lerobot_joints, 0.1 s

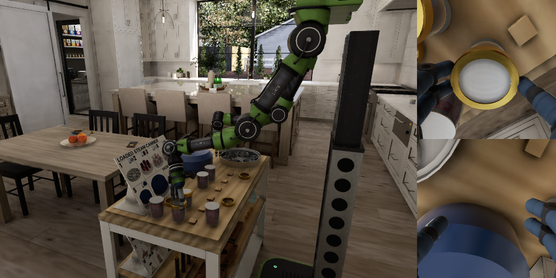R joints -7 15 73 -38 -76 -104, 580 -221 938, -1 1 -100, -46 89 2, 84, tips 0 -51 145, 12 50 147, -12 50 147. L joints 12 25 52 -31 -98 -55, 541 369 900, 2 -2 -100, -70 71 -3, 64, tips 0 40 145, 12 -42 147, -12 -41 146. Torso joints 828. Base. Camera 17 1293 1516, 36 -88 -29, -92 -38 0
{"right_j1.pos": -7.3, "right_j2.pos": 14.7, "right_j3.pos": 72.8, "right_j4.pos": -37.7, "right_j5.pos": -75.7, "right_j6.pos": -104.4, "right_grip.pos": 67, "right_thumb_x.pos": 0.0, "right_thumb_y.pos": -51.4, "right_thumb_z.pos": 145.3, "right_index_x.pos": 11.5, "right_index_y.pos": 49.8, "right_index_z.pos": 146.9, "right_middle_x.pos": -11.5, "right_middle_y.pos": 49.9, "right_middle_z.pos": 146.7, "left_j1.pos": 11.7, "left_j2.pos": 24.5, "left_j3.pos": 51.8, "left_j4.pos": -31.4, "left_j5.pos": -97.9, "left_j6.pos": -55.5, "left_grip.pos": 51, "left_thumb_x.pos": 0.0, "left_thumb_y.pos": 39.8, "left_thumb_z.pos": 144.6, "left_index_x.pos": 11.5, "left_index_y.pos": -41.6, "left_index_z.pos": 146.5, "left_middle_x.pos": -11.5, "left_middle_y.pos": -41.2, "left_middle_z.pos": 146.5, "t1.pos": 827.8, "forward.pos": 0.0, "left.pos": 0.0, "turn_left.pos": 0.0}

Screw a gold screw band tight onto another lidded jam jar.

{"right_j1.pos": -7.3, "right_j2.pos": 14.8, "right_j3.pos": 72.7, "right_j4.pos": -37.7, "right_j5.pos": -75.8, "right_j6.pos": -104.4, "right_grip.pos": 67, "right_thumb_x.pos": 0.0, "right_thumb_y.pos": -51.8, "right_thumb_z.pos": 145.5, "right_index_x.pos": 11.5, "right_index_y.pos": 49.8, "right_index_z.pos": 147.0, "right_middle_x.pos": -11.5, "right_middle_y.pos": 49.8, "right_middle_z.pos": 146.8, "left_j1.pos": 10.5, "left_j2.pos": 17.1, "left_j3.pos": 61.9, "left_j4.pos": -38.9, "left_j5.pos": -81.2, "left_j6.pos": -83.1, "left_grip.pos": 39, "left_thumb_x.pos": 0.0, "left_thumb_y.pos": 9.7, "left_thumb_z.pos": 137.3, "left_index_x.pos": 11.5, "left_index_y.pos": -14.4, "left_index_z.pos": 141.7, "left_middle_x.pos": -11.5, "left_middle_y.pos": -16.7, "left_middle_z.pos": 142.6, "t1.pos": 827.4, "forward.pos": 0.1, "left.pos": -0.1, "turn_left.pos": 0.0}
